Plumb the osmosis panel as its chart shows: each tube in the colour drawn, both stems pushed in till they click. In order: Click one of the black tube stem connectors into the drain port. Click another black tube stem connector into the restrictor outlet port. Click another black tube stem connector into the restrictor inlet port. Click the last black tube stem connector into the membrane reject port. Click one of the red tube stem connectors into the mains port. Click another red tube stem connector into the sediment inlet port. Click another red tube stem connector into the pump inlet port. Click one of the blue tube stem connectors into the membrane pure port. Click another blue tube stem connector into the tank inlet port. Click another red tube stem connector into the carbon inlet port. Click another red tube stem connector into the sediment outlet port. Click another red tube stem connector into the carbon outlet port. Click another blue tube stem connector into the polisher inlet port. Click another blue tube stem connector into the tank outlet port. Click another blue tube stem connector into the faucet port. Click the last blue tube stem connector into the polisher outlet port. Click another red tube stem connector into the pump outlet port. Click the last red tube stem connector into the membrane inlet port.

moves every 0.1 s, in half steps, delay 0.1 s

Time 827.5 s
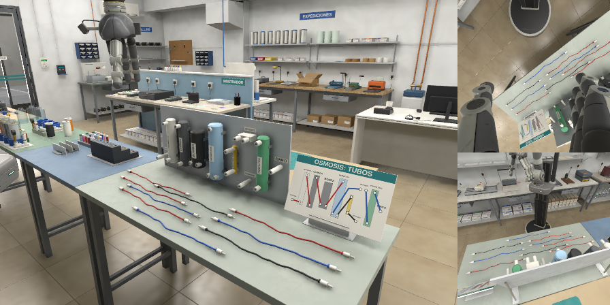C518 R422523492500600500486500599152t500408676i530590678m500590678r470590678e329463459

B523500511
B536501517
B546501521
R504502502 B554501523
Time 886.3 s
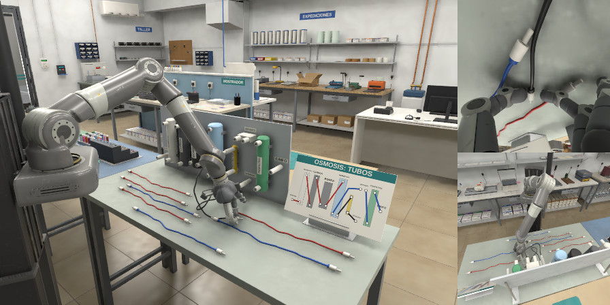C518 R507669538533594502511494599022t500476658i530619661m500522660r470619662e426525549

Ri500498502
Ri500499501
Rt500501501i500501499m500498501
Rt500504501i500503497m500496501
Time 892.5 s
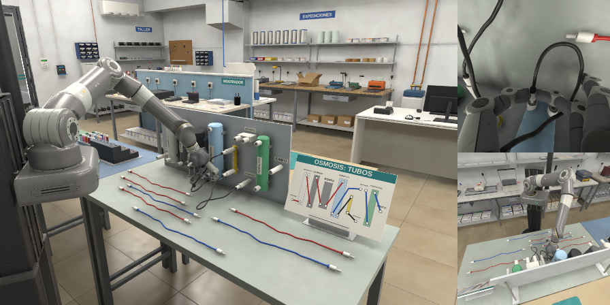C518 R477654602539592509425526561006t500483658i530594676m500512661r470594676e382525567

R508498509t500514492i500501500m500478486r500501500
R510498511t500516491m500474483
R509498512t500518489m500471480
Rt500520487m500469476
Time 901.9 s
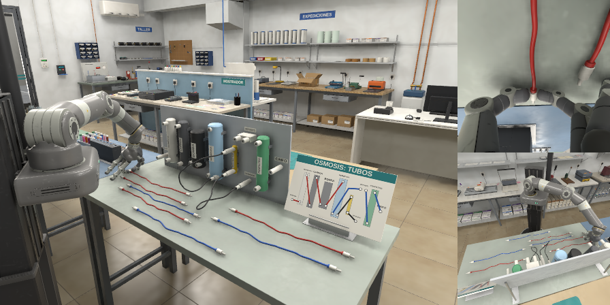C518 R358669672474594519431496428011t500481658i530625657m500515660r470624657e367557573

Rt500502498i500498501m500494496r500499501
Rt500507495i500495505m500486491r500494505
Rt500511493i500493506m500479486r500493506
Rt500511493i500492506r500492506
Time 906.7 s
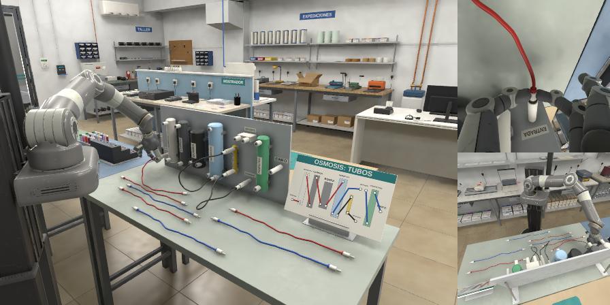C518 R393651675502592539427474564006t500484657i530594676m500513660r470595676e360536570

Rm500465472
R509498505
R514498508
R516498512
R519498516
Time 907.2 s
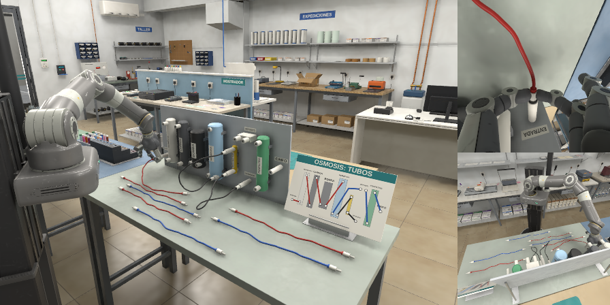C518 R394651675502592539427474564006t500484657i530594676m500513660r470595676e361537570

R522496518
R522496518
hold
R520496514
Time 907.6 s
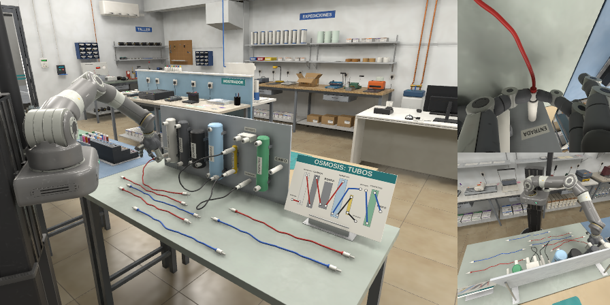C518 R394651676501592539427474564006t500484657i530594676m500513660r470595676e362538570

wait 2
R515498511
R509498508
R507498504
R504498500
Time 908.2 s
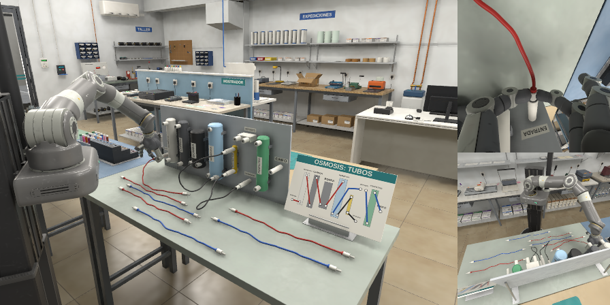C518 R394651676502592539427474564006t500484657i530594676m500513660r470595676e361538570

R501498498
R500498496
R500498496
hold
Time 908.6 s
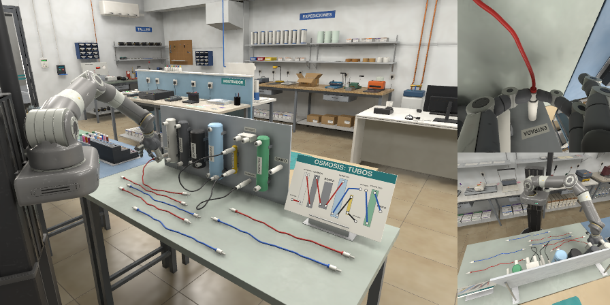C518 R394651676502592539427474564006t500484657i530594676m500513661r470595676e361537570

hold
Rt500511493m500480488
R501498498t500500499m500499500
Rt500498500m500501500
R499498497t500497500m500502500
R490492481t500496500m500503500
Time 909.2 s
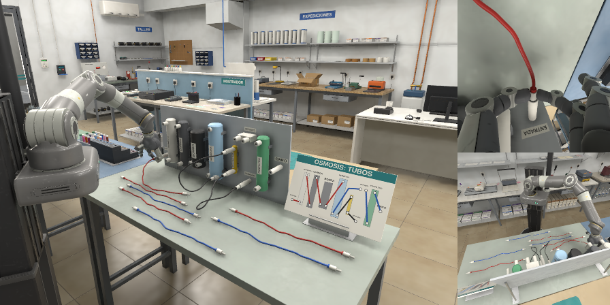C518 R394651676502592539427474564009t500482658i530594676m500514661r470595676e361537570

R479480457502500501500t500492500i500509496m500508499r500509496
R472468428501504505500t500495500i500519490m500508498r500519490
R472462405501508510500i500520489m500505499r500522486
R479464393503514515500i500516489m500501500r500518487e520388454
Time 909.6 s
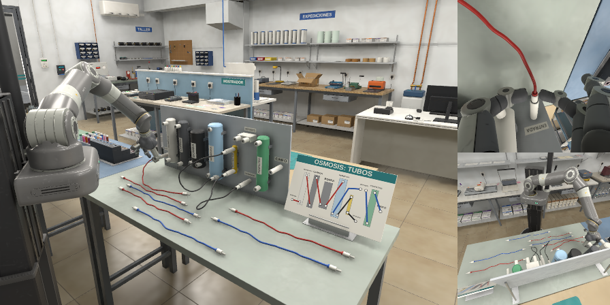C518 R390647667501591540429472564022t500476658i530603672m500521660r470603672e357525566

R486468390502518520500i500511491r500512491
R493472392503520523500i500505496r500508494
R499476395505522524500i500506495
R504482405504520521500
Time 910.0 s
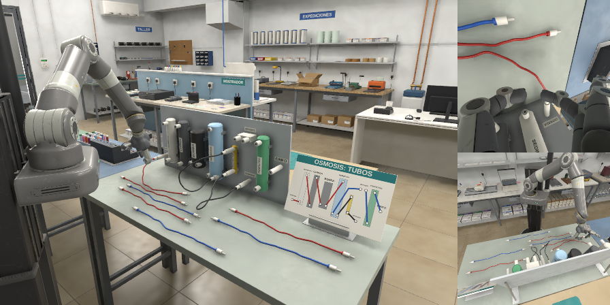C518 R387640644494590544442461571024t500475657i530616664m500522660r470623659e366502555

R509486417504518516500i500505496r500501499
R509490424504518514500i500505496e535464465
R516494417501522510500i500505496
R531496403498530503500
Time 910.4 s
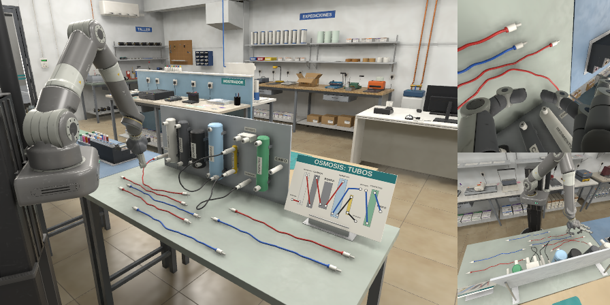C518 R388636625490587549459452577024t500475657i530622659m500522660r470624658e378490546

R550502402494536499500
R565510413488538493500
R581522432479540488500
R593530452472540484500
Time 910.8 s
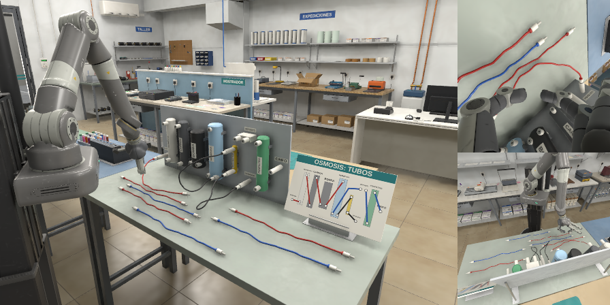C518 R398636604503588547480455587024t500475657i530624657m500522660r470623658e373485540

R599538472467540481500
R603542486464538482500
R606546497465536484500
R606550504470532487500t500501500
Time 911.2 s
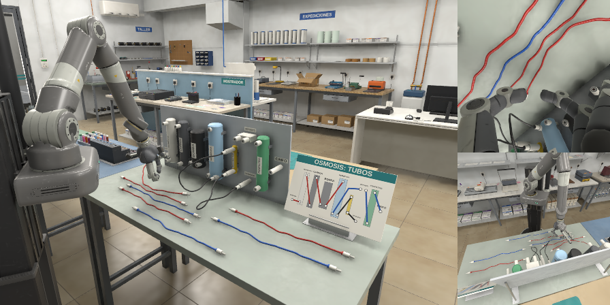C518 R417643596522594525500474597023t500475657i530625657m500522660r470623658e381490545

R595552507477526491500
R585552510487520495500e559570534
R562546508495512497500e543556525
R536536505e522538518
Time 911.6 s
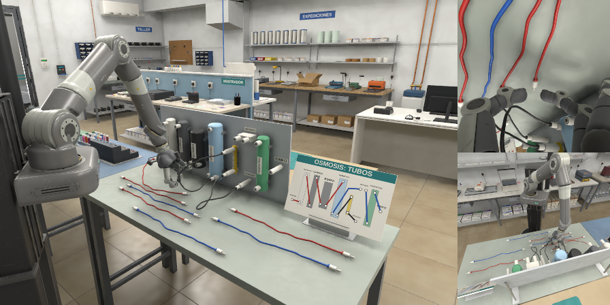C518 R441656596532595498522494597023t500476657i530625657m500522660r470623658e397505553

R514520504501500498500e506520510
R503506502e498506503
Re497500501
hold
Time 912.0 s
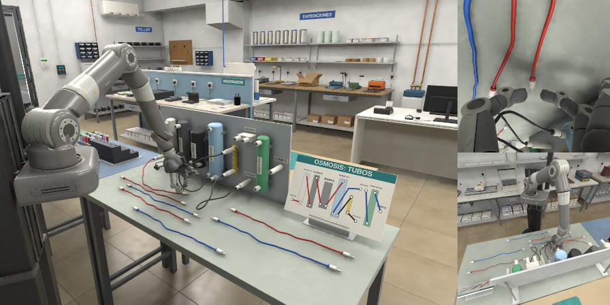C518 R446661597533594496525495597023t500476657i530625657m500522660r470623658e400510556

hold
R500508500500502500500
R500520500500504500500
R500530500501504498500
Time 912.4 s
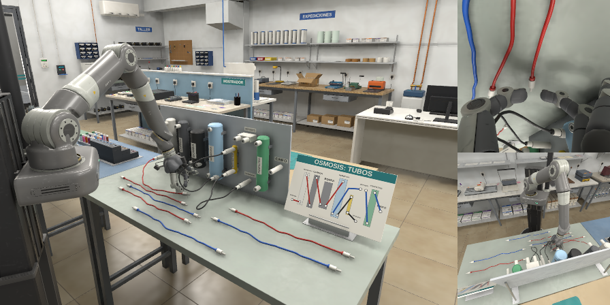C518 R446662597533594497525495597023t500476657i530625657m500522660r470623658e400511556

R500534500501504498500
R500530500
R501518498
R500508500
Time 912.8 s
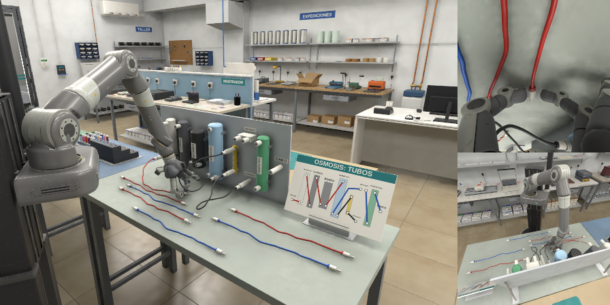C518 R446669597533594496528495596023t500476657i530625657m500522660r470623658e400517559

R500504500
hold
Rt500499502
Rt500500502m500498500
Rt500503501m500495500
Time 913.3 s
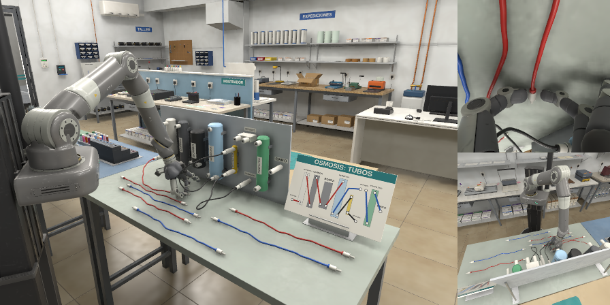C518 R446669597533594496528495596022t500477657i530625657m500522660r470623658e400517560

Rt500504501m500495500
Rm500495500
Rt500503501m500495500
Rt500503501m500495500
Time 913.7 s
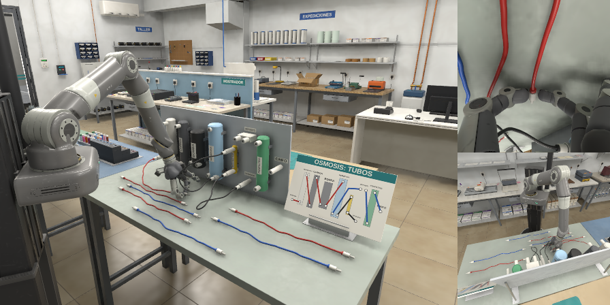C518 R446669597533594496528495596014t500480657i530625657m500517660r470623658e400517560

Rm500495500
Rt500501499i500499501m500494497r500500499
Rt500506496i500495504m500487491r500497502
Rt500511493i500493506m500480486r500494505
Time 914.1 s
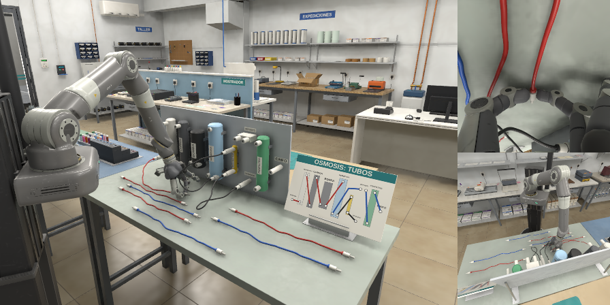C518 R446669597533594496528495596010t500481658i530625657m500514661r470623658e400517559

Rt500512493i500493506r500494505
Rt500513493i500492506m500480488r500495504
Rt500513494r500495503
Ri500492506r500496503
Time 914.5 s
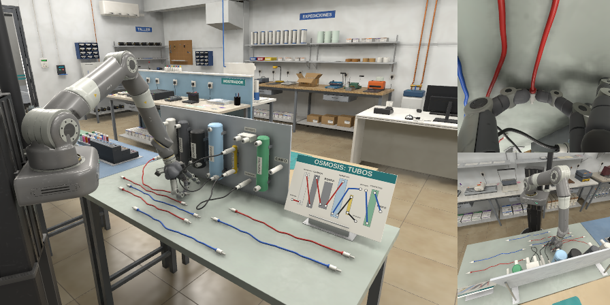C518 R446669597533594497527494596008t500482656i530621660m500512659r470613667e399517560

Ri500492506r500497502
R499502497t500513493m500478487r500496503
R498488499497500501500t500520488i500492506m500469478r500498501
R494466499t500521487m500468476
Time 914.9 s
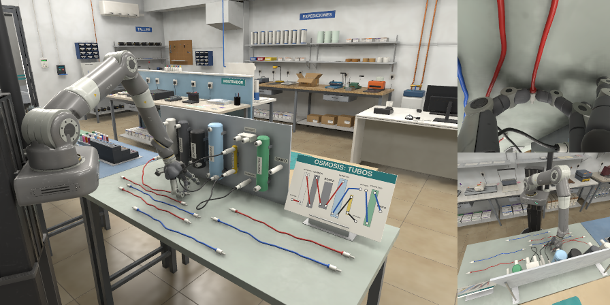C518 R446669597533594497528493596007t500482657i530618662m500512660r470608670e399517560

R474442508489496503500t500522486i500492505m500467475
R449426519479488504500t500519489i500492505m500471480r500502499
R429436535471476506500t500516491i500492505m500475484r500502499
R415458547466466506500t500516490i500492505m500473482r500503498
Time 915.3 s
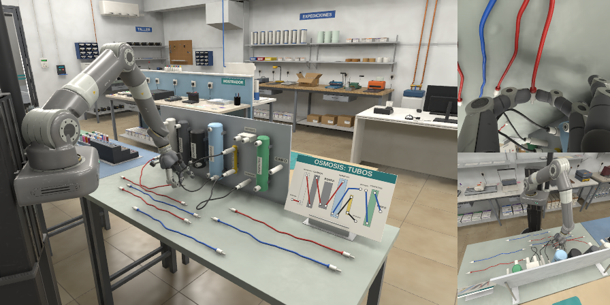C518 R439656600532594490521503598007t500483658i530607670m500513660r470604673e398509556

R409480556467458501500t500519488i500492505m500470479r500503498
R409494561472452500500t500521486i500492504m500467476
R414498564488450500500t500522485i500495502m500466474
R426498568506450501500m500466473
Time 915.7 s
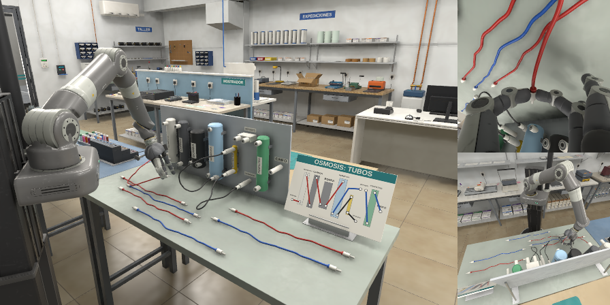C518 R419652612535592481488525596006t500483658i530598675m500512661r470604673e390514560

R440498567520452505500i500497501r500503498
R454498563530456513500i500498501
R464496562536460518500
R473496563538464522500
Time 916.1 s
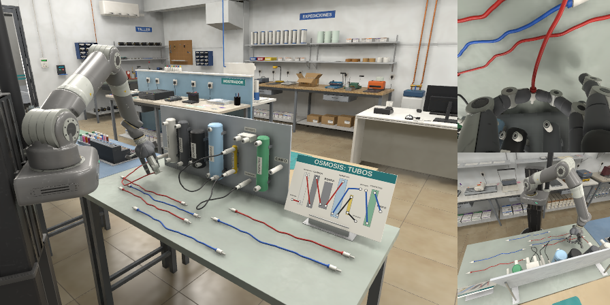C518 R406652628532594508454508588006t500483658i530595676m500512661r470605673e385511560

R478496566538466527500
R486498573537466528500
R499498578529468526500
R511498580522470522500e623556484
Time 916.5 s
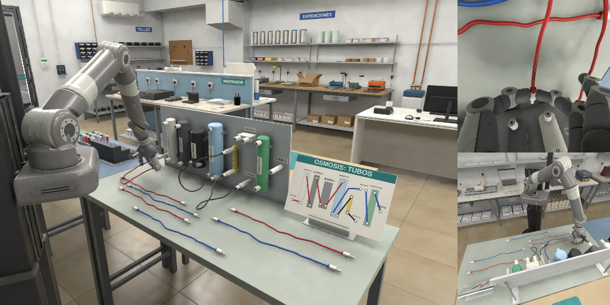C518 R401652644509592538434477571006t500483658i530594676m500512661r470605673e394509557

R523494571514480515500e600558487
R523494548508492507500
R515496525505498503500
R507500508
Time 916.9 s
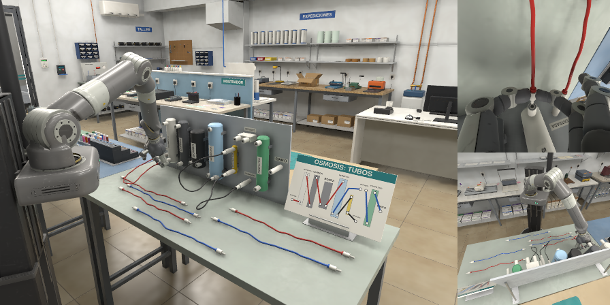C518 R404651657497589545428467561006t500483658i530594676m500512661r470605672e413520555

Rt500519487i500498501m500470478r500502499
Rt500516490i500494502m500474483r500499500
Rt500513492i500493502m500479487
R503500502496500502500t500511493i500497501m500483490
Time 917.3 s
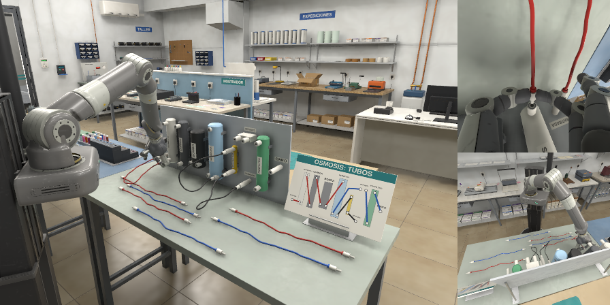C518 R405651658496589546428466560006t500483658i530591678m500512661r470604673e415521555

R509498508492498507500i500502499r500497501
R512498512491498508500
R511498509t500512493i500504499m500481489r500496502
R505500507m500482490r500495502
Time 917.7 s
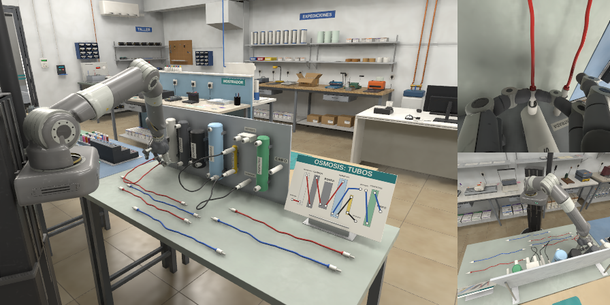C518 R407651659492591541429466561006t500483658i530591677m500512661r470600674e420526554

R503498506t500511493m500483490
R504500505
R508500507t500512492i500501499m500482489r500498501
R510500511t500514491m500478486
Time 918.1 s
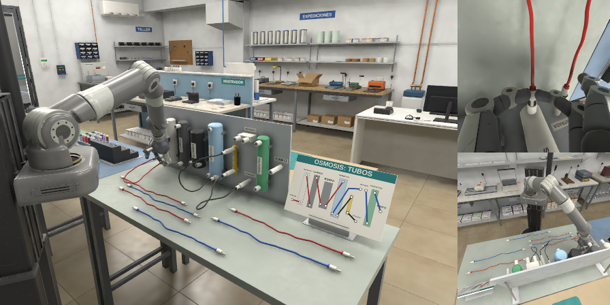C518 R407651660492591541429466561006t500483658i530593677m500512660r470596676e421528554

R515500511t500516489m500475483
R515498511t500518487m500472480
R513498510t500520486m500469477
Rt500522484m500467474
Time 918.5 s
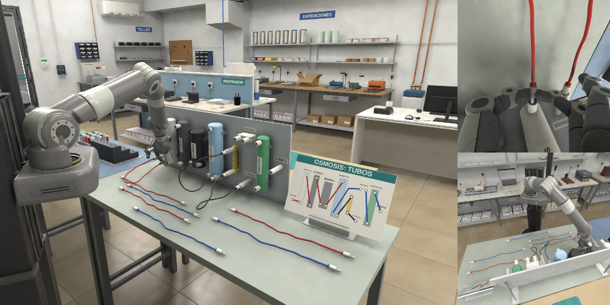C518 R408651662492591541429466561006t500483658i530594676m500512660r470595676e422529554

R509496505
hold
Rt500522485
R506496506
hold
R505496503
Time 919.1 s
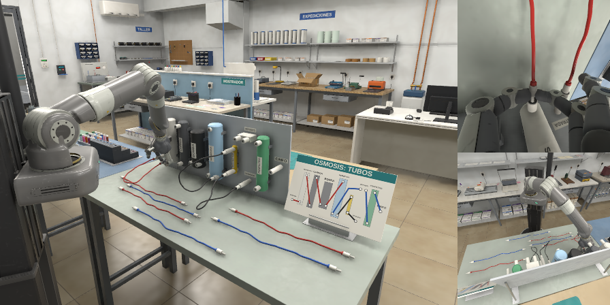C518 R409651662492591541429466561006t500483658i530594676m500512661r470595677e422530554

R500496496
R493498489
R487498483
R486500485t500519487i500498501m500470478r500498501
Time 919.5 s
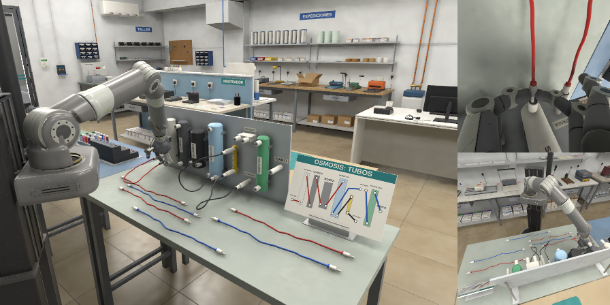C518 R408651661492591542429466561006t500483658i530594676m500512661r470595677e421528554

R492500491t500516489i500493503m500474482r500494502
R498500496t500513492i500492503m500479487
Rt500510493i500496501m500483490
Ri500502499r500501500
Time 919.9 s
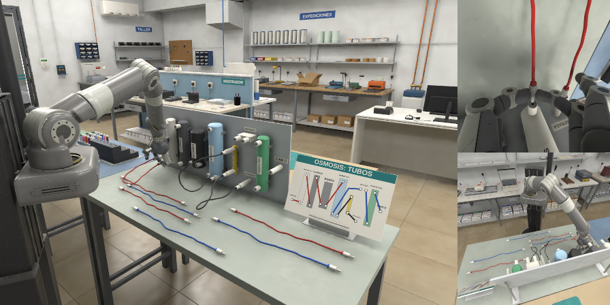C518 R406651659492591542429466561006t500483658i530588679m500512661r470590678e421526553

Ri500505498r500503499
hold
R497496494500502500500i500504499r500503499
R487488479500504500500
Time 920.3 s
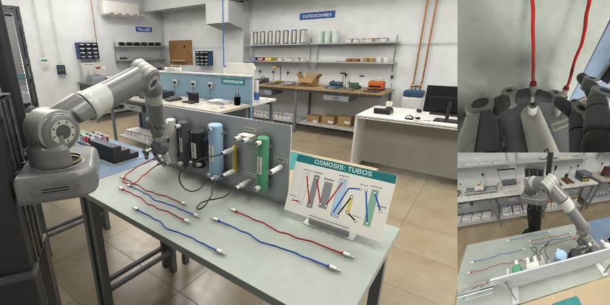C518 R406651659492591541429466562006t500483658i530592677m500512661r470592678e421526553

R477478464500508500500
R474474453499516497500
R472476444499524497500t500512493m500482489r500501499
R471478442498528496500t500514491m500478486
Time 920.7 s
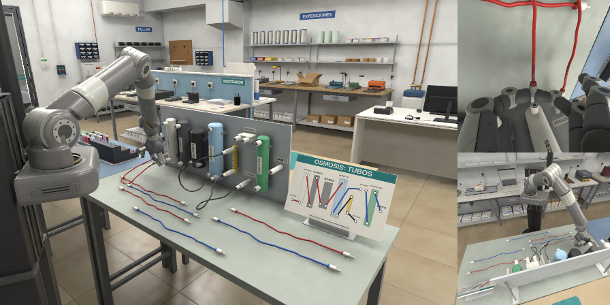C518 R402646650497591542435466568006t500483658i530594677m500512661r470594677e414515552

R471480442498530496500t500516490m500475483
R474484441498532496500t500518488m500472480
R477488440497534498500t500521486m500468476e390458494
R478492439497536498500t500522484m500466473e397468491
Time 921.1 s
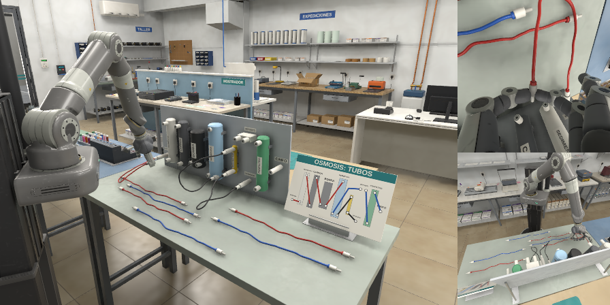C518 R396642637508591541452468581006t500483658i530594677m500512661r470595676e390500552

R479498437496536495500e394478491
R481504438496538495500
R482510439496540495500
R486514436496540495500
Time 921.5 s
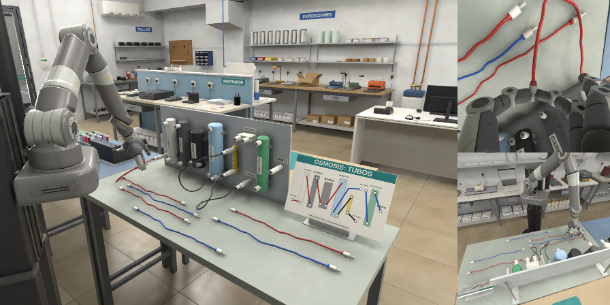C518 R392642623520591535477470592006t500483658i530594677m500512661r470595676e367494550

R489518436495540497500
R491522437495540497500
R491526439495538497500
R491526439494538499500
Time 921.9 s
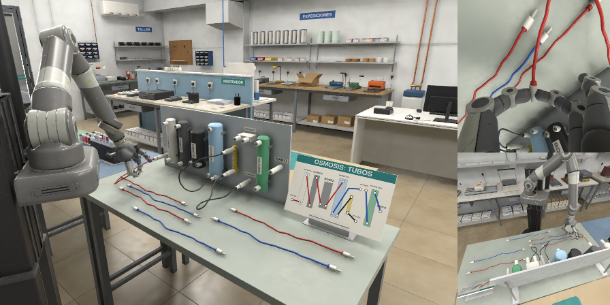C518 R390646609531592524505473596006t500483658i530594677m500512661r470595676e351496548

R493526440494538499500
R496526440494538499500
R495528441496536500500
R493528440496534500500
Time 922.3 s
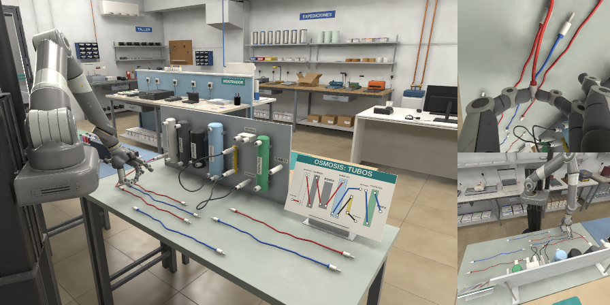C518 R389652596537592511533476591006t500483658i530594677m500512661r470595676e344499549

R495528441496532500500
R496530440495530501500
R497532442496528502500
R495536449497524501500
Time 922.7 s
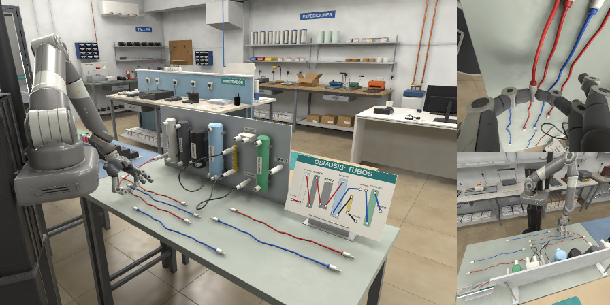C518 R387659582538593499554479581006t500483658i530594677m500512661r470595676e341503550

R495538453498518499500
R497534470500510500500
R499526486
R501514494t500520486i500499500m500469477r500499501
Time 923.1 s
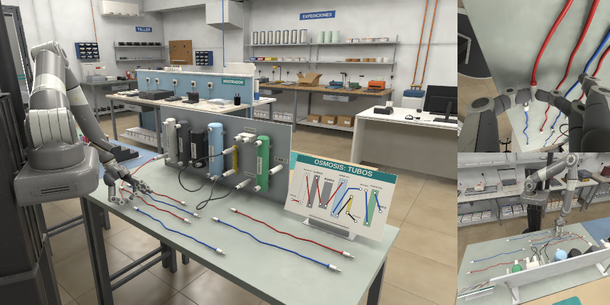C518 R387666574538592494563479575006t500483658i530594677m500512661r470595676e338509553

Rt500517488i500495502m500473481r500495502
Rt500514491i500493503m500478486r500492503
Rt500511493i500495502m500483489r500494502
R500500500t500509495i500499500m500485492r500499500
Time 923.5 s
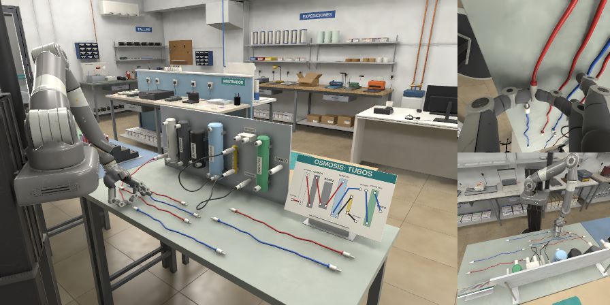C518 R387667573537593494563479575006t500483658i530589679m500512661r470589678e338510554

Rt500504498i500502499m500493497r500502499
Rt500499500m500500501r500503499
Rt500498500m500502500
Rt500497499m500503499
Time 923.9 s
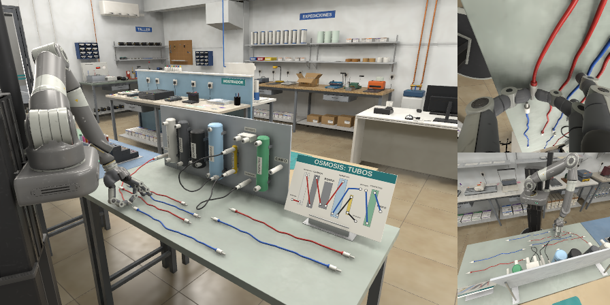C518 R387667573537593494563479575007t500482658i530590678m500512662r470590678e338510554

Rt500496499m500504499
Rt500493500i500514493m500509500r500514494
Rt500496500i500517492m500507499r500517491
Ri500522488r500521488
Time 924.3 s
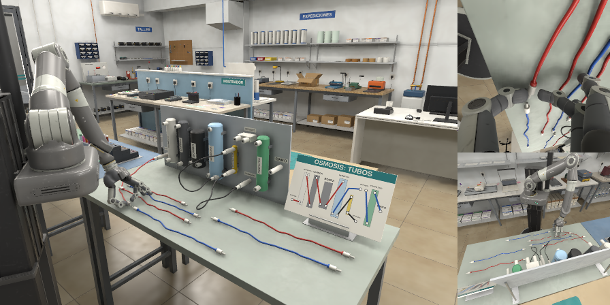C518 R387667573537593494563479575018t500477658i530597675m500519661r470598675e338510554

Ri500519488r500518488
Ri500516489r500516489
Ri500511491r500510492
Rr500506495
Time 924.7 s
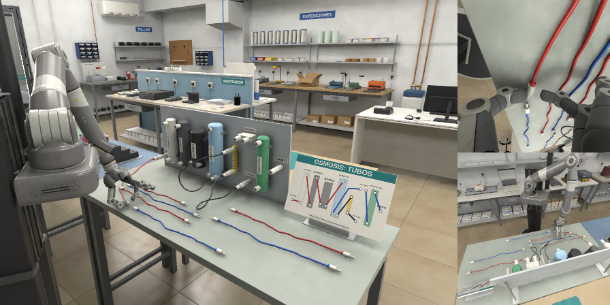C518 R387667574537593494563479575023t500476657i530620661m500522660r470621661e337510554

hold
R500498500
R498484499i500501499
R498464496500502500500
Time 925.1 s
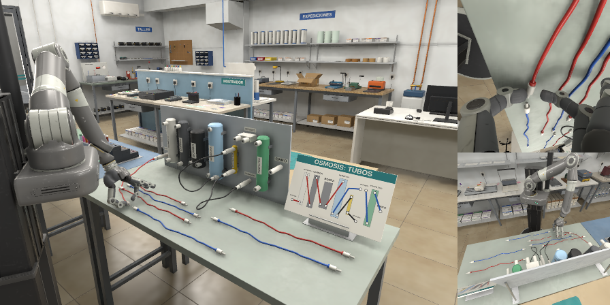C518 R387667574537593494563479575023t500476657i530624657m500522660r470625657e338510554

R493456492495520504500
R489460487489540510500
R487470486487546514500e589468506
R485480482489544515500
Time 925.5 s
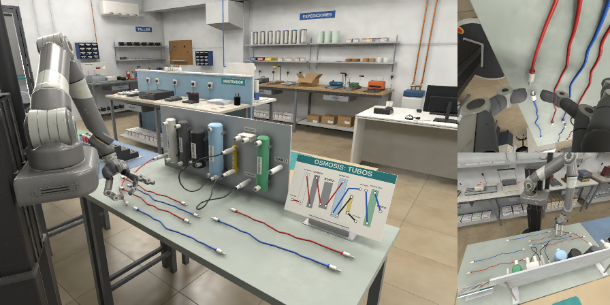C518 R385658571531594483577485562023t500476657i530625657m500522660r470625657e345502551

R485488482491534511500
R487494486495522509500
R492498491497512505500
hold
